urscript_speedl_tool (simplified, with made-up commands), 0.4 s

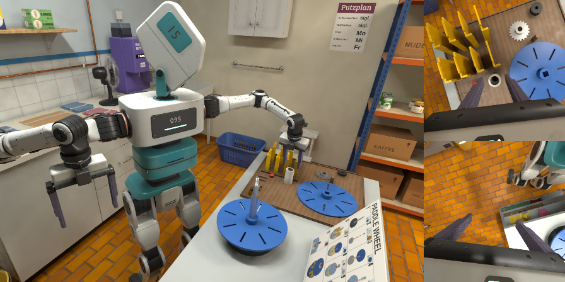R -335 507 555, 0 100 0, 80 0 59, 128. L 428 646 1094, 16 97 20, 79 0 -61, 62. Base. Camera 768, 1 44 90, 100 -3 0

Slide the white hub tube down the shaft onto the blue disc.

right: speedl(in_tool([0.000, 0.000, 0.000, 0.00, 0.00, 0.00]), a=5)
right: rq_move(0)
left: speedl(in_tool([-0.011, -0.001, 0.038, 0.00, 0.00, 0.00]), a=5)
left: rq_move(132)
set_base([0.000, 0.000, 0.000])
